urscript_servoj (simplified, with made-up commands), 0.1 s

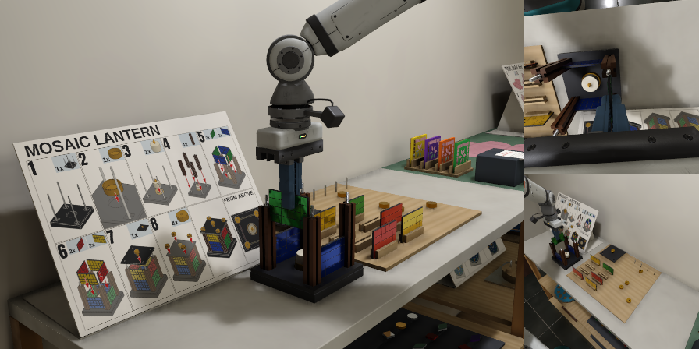R joints -33 41 80 0 58 41, 587 341 154, 0 0 -100, 14 99 0, 3. Torso joints 544. Camera 119 1107 423, 55 -80 -24, -83 -56 -2
servoj([-0.5743, 0.7209, 1.4036, 0.0000, 1.0139, 0.7194])
rq_move(249)
set_torso([0.544])

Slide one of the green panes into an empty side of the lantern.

servoj([-0.5741, 0.7626, 1.4281, 0.0001, 0.9460, 0.7193])
rq_move(255)
